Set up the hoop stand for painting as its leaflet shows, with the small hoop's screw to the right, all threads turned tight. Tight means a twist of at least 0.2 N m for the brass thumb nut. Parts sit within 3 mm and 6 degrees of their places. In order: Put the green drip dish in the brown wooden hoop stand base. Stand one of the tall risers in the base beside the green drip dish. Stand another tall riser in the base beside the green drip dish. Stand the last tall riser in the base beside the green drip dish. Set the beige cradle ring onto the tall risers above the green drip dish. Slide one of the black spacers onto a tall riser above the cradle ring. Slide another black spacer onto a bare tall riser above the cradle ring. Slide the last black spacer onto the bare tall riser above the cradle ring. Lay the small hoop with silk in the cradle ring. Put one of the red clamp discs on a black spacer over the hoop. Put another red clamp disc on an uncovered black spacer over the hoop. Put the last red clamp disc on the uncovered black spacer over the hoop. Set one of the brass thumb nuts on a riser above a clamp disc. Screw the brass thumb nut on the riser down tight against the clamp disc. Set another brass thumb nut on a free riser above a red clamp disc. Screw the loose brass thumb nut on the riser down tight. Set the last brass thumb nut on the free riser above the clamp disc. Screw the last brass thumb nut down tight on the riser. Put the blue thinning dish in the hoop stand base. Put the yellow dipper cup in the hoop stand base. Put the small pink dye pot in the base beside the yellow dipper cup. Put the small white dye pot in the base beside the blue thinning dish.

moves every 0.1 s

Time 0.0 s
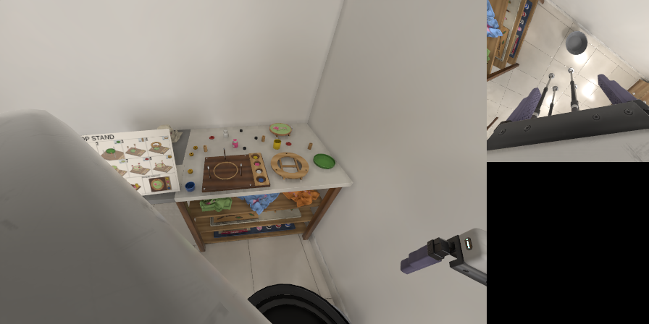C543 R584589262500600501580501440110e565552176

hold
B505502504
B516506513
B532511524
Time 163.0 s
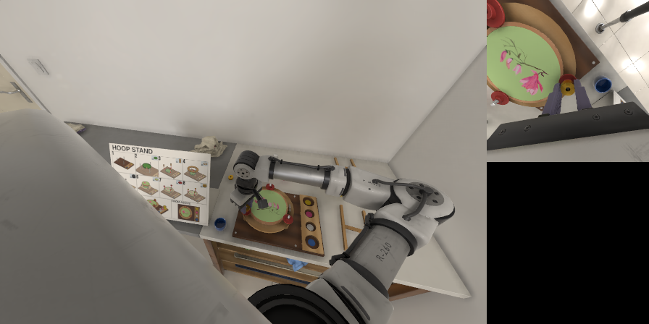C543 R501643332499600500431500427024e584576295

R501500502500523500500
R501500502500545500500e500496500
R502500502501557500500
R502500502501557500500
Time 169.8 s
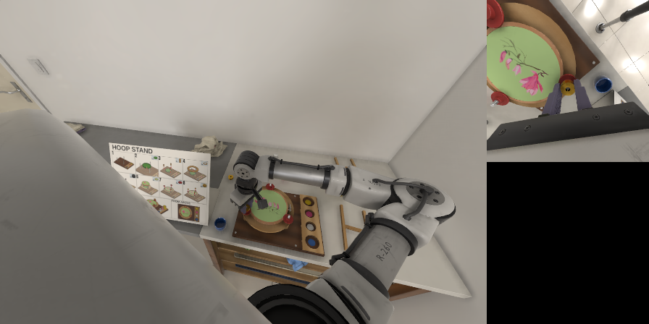C543 R501643332499600500431500428024e584576295

hold
hold
R501500501500522500500
R501500501500544500500e500497500
R501500501500557500500
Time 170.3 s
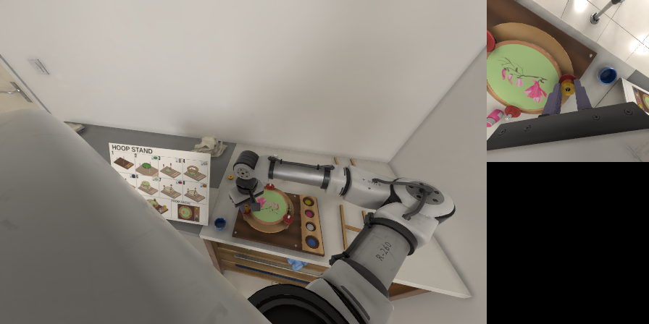C543 R501643332500600500409500457024e584576295

R501500501501558500500
R502500502501558500500e499496500
R502500502501557500500
R502500502501557500500
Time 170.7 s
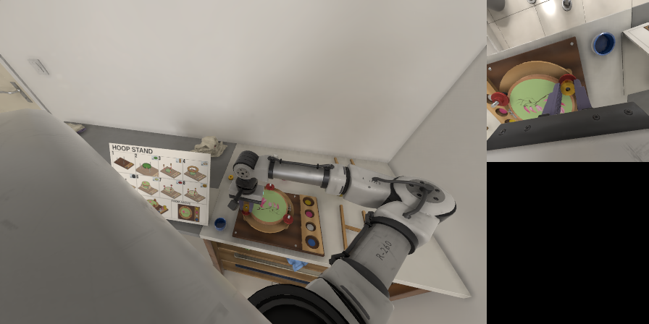C543 R501643332500600500406500534024e584575295

R502500502501558500500e499497500
R502500502501558500500
R502500501501558500500e500495499
R502500501501558500500
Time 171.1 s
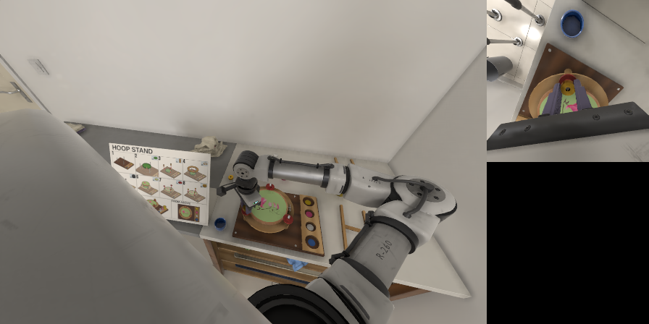C543 R501643332499600500458500591024e584574295

R502500501501558500500e500496499
R502500501501558500500
R502500501501558500500e501495498
R502500501501557499500
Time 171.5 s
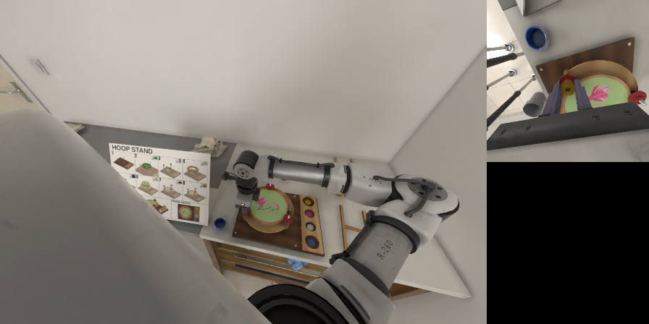C543 R501643332499600500534500594024e583573295

R502500501501557499500
R502500501501558499500e500495500
R502500501501558500500
R502500500501558500500e501494498
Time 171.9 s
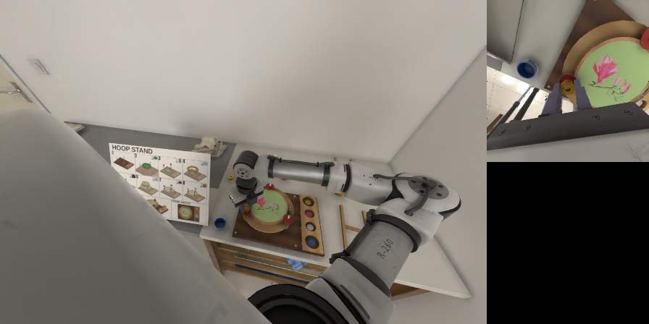C543 R501643332499600500586501551024e583572295

R502500500501557500500
R502500500501557500500e498495500
R502500500500558500500
R502500500500558500500e500494499
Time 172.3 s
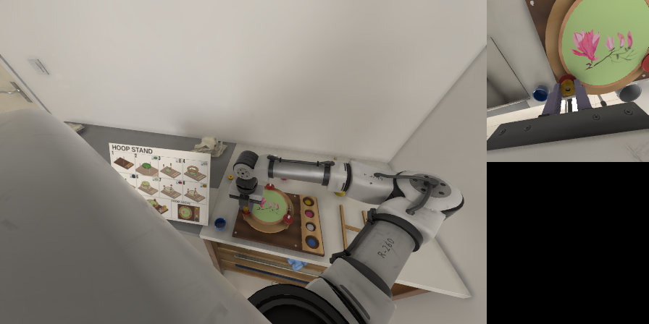C543 R501643332499600500594501466024e583571295

R502500500501558500500
R502500500501557500500e498495500
R501500501501557500500
R501500501501558500500e499494500
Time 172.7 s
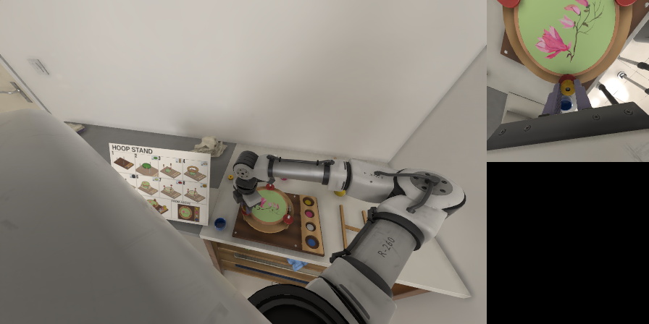C543 R501643332500600500543500410024e583569295

R501500501501555500500
R501500501501536500500
hold
R501500501501504500500
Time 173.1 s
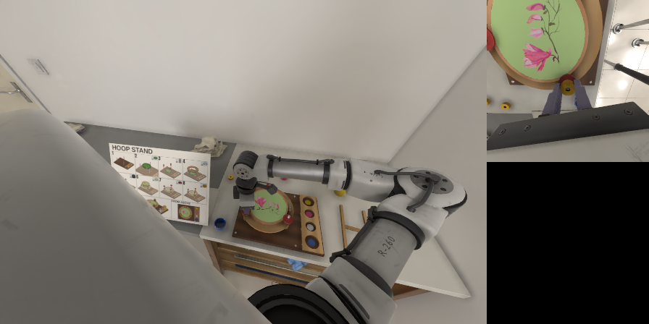C543 R501643332500600500503500400024e582568295

hold
hold
hold
R501500501501500500511
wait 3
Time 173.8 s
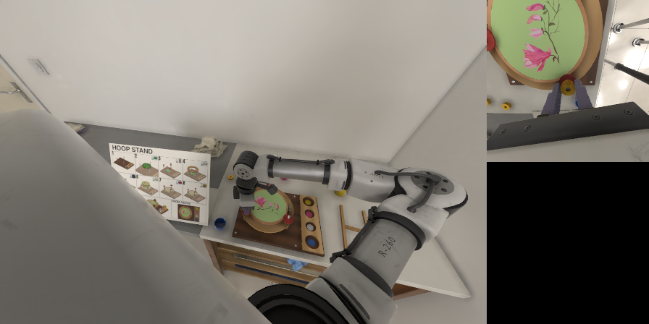C543 R501643332500600500503500400033e583568295

hold
hold
R500500500500488500500e499498500
R500500500499465500500
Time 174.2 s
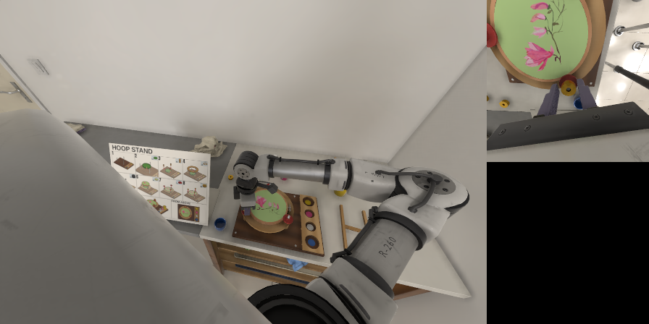C543 R501643332500600500514501401035e583568295

R500500500499447499500e500502501
R500500500500439499500
R500500500500438499500e501503500
R500500500499438500500
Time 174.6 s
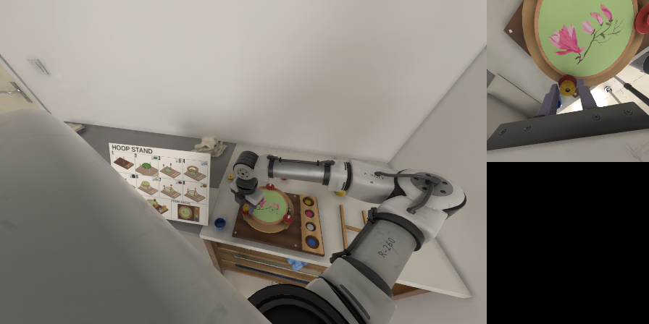C543 R501643332500600501583500444035e583569295

R500500500499439500500e502503499
R500500500499439500500
R500500500500439499500e501502500
R500501500500438499500
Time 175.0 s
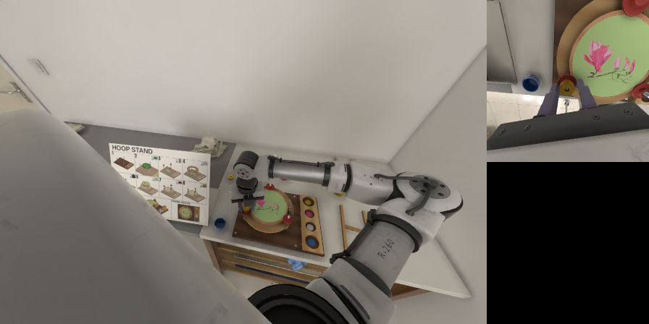C543 R501643332500600501597500525035e583571295

R500500500500438499500e499502501
R500500500499438500500
R500500500499439500500e500502500
R500500500499439499500
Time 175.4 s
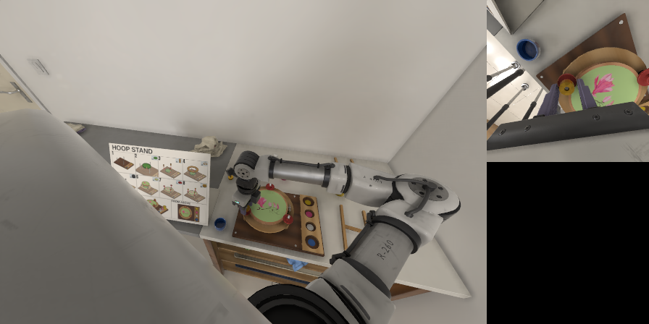C543 R501643332500600500545500590035e583573295

R500500500500438499500e499501501
R500500500500438500500
R500500500499439500500e500502500
R500500500499439499500
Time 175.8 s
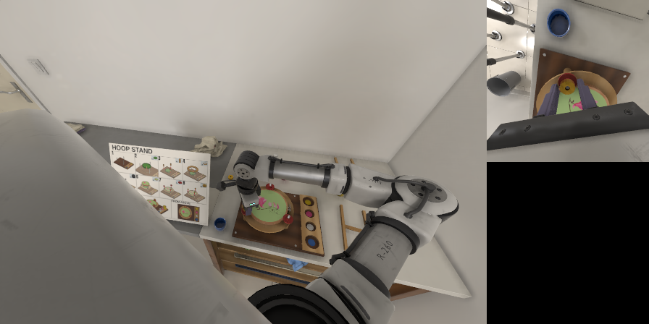C543 R501643332500600500461500592035e584574295

R500500500500438499500e499501501
R500500500500438500500
R500500500499439500500e500501500
R500500500499439500500
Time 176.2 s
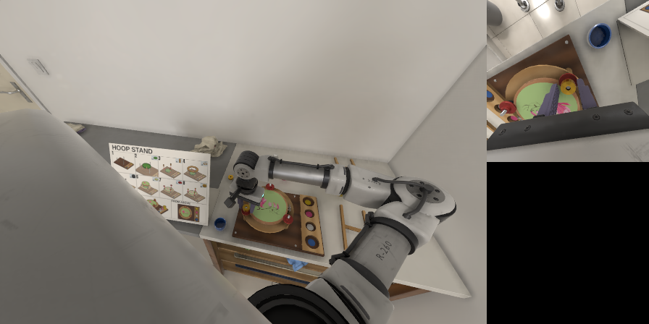C543 R501643332500600500405500531035e584575295

R500500500500451500465
R500500500500474500500
R500500500500492500500
Re500497500
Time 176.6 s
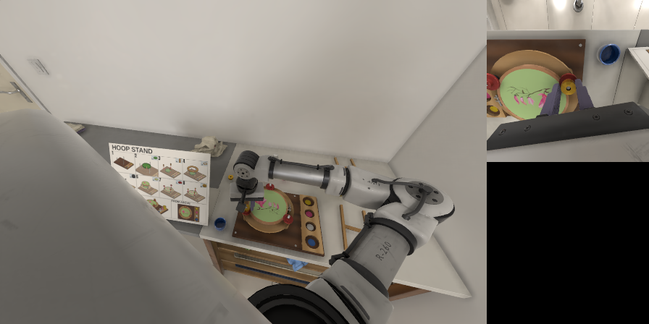C543 R501643332499600500400499497024e584576295

hold
hold
hold
hold
R501500500500525500500
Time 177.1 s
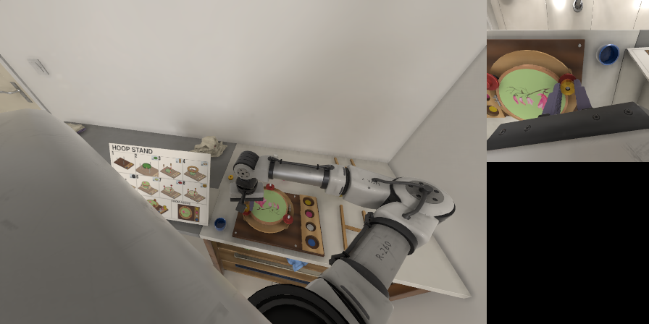C543 R501643332499600500400499497024e584575295

R501500500501549500500e499496500
R501500500501563500500
R501500500501563500500e499495500
R501500500500564500500
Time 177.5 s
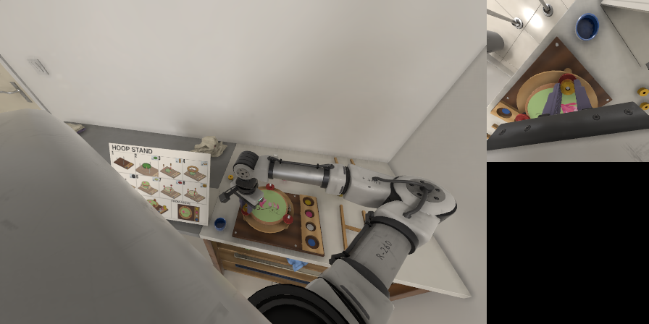C543 R501643332500600500433500574024e584574295

R501500500501563500500e501496499
R501500500501563500500
R501500500501563500500e501497499
R501500501501563501500e501496498
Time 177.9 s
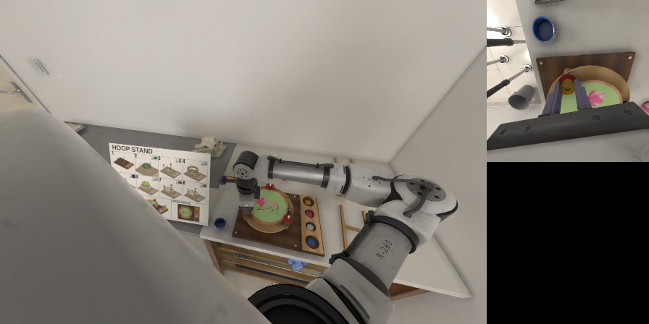C543 R501643332500600500514500599024e583574295

R501500501501563501500
R501500501501563500500e499495500
R501500501501564500500
R501500501501564500500e499495500
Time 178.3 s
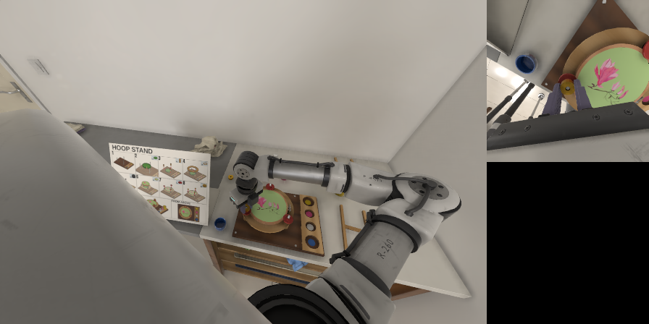C543 R501643332500600500585501552024e583572295

R501500501501563500500
R501500502501563500500e499495500
R501500502501563500500
R502500502501563500500e498494500
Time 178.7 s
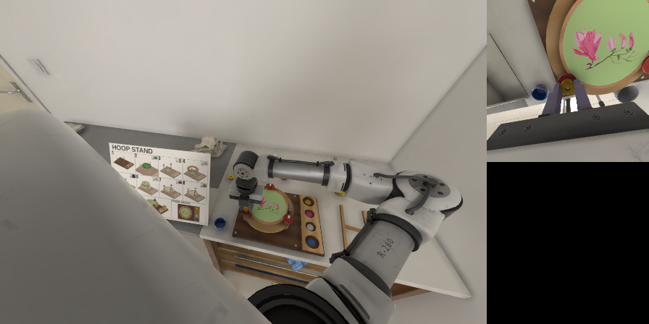C543 R501643332499600499595500468024e583571295

R502500502501560500500
R502500502501545500500
R502500502501527499500
R502500501501514499500
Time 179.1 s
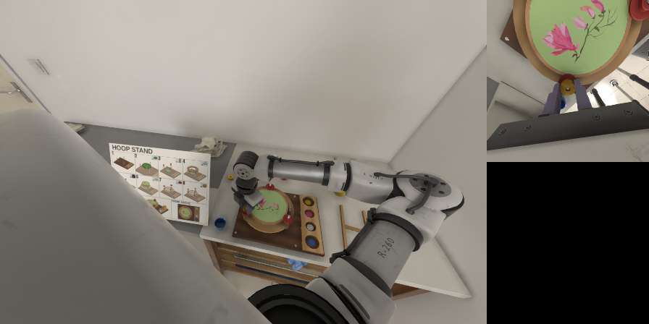C543 R501643332499600500565500424025e583570295

R502500501501509499500
hold
hold
hold
R501500500500501500515
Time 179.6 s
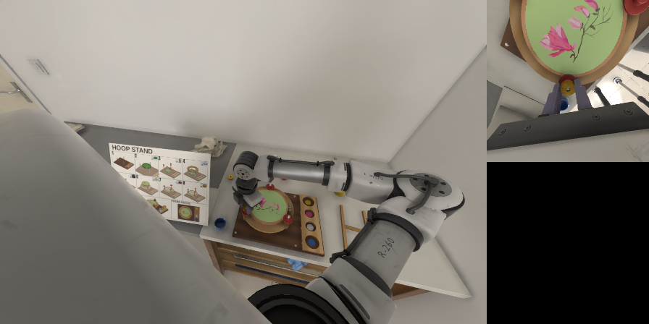C543 R501643332500600500561500421025e583570295

hold
hold
hold
hold
hold
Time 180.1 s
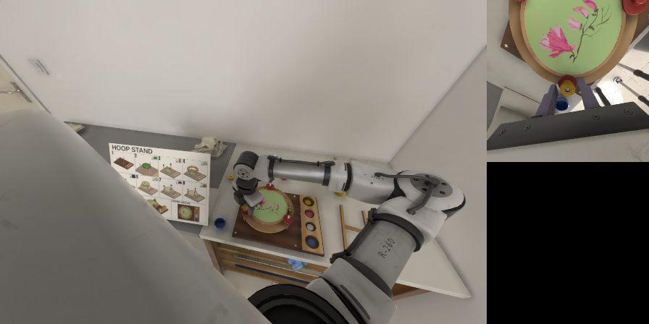C543 R501643332500600500560500420040e583570295

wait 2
R500492500500499500506
R499483502500497500500e498489499
R496478511500491500500e494486504
R492478523500483500500e488492513
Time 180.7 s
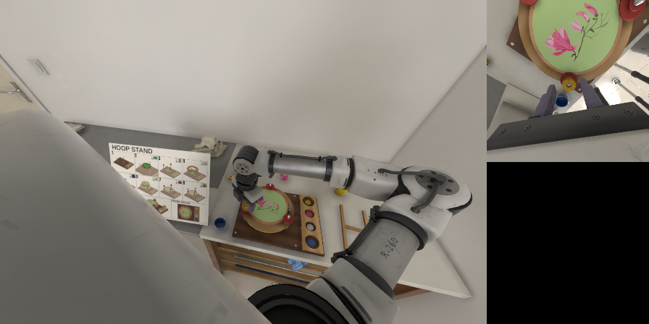C543 R501639333500600500562500422046e582566295

R487483537500475500500e481498523
R484488548499470500500
R482493554500468499500
R481496555500468499500
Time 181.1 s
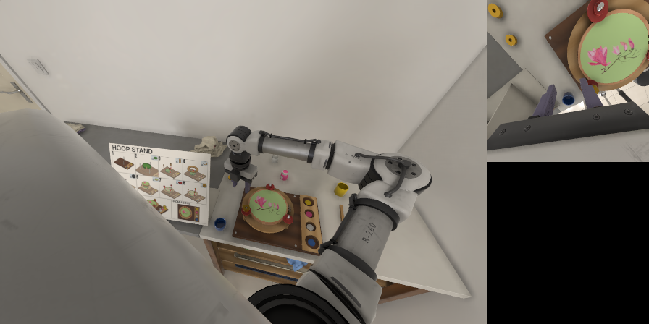C543 R496633348500600500586500448046e573568306

R482499554500468500500
R482501554500469500500e466507528
R484505550501471500500
R485510546501473499500
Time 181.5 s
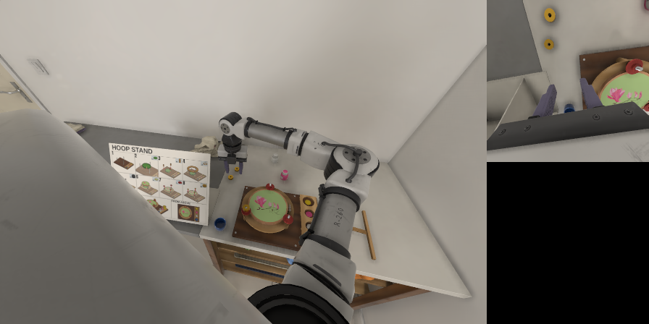C543 R487633372500600499600500495046e559571317

R488517539501475499500
R489522533501476500500
R492528527501477500500e479516512
R494533521500478500500e481515510
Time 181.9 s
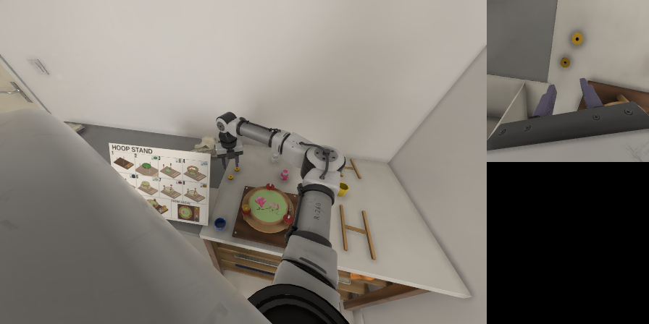C543 R482641386500600500596500528046e548578324

R496537514500478500500
R497538509500478500500
R499531504501485500500
R500521502501493500500
